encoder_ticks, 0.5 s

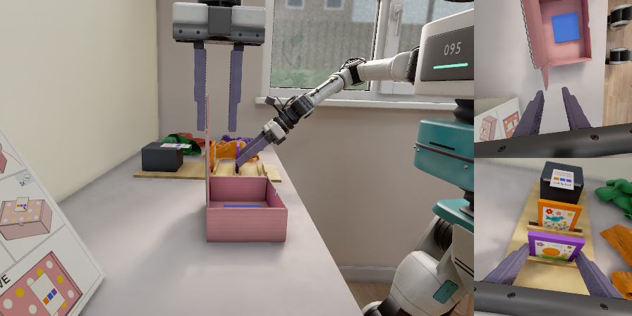R joints 95 79 -121 117 28 -40 75, 540 -386 48, 74 -3 -67, -3 -100 0, 90. L joints 104 15 -91 49 98 -101 -53, 601 151 222, 1 -1 -100, -100 -5 -1, 36. Torso joints 324. Camera 584 652 277, -3 -98 -21, -100 3 3
3130,2943,673,3378,2362,1596,2900,90,3229,2219,1018,2604,3165,904,1447,36,324

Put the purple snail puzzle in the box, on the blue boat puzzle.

3155,2953,684,3395,2409,1574,2860,81,3229,2220,1018,2604,3165,904,1447,36,324
